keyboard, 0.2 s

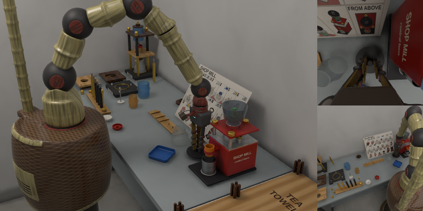R 159 865 1392, 0 100 0, 44 0 -90, 20. Camera 907, -1 43 90, 100 2 0

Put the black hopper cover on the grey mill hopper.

> a1 r26 x8
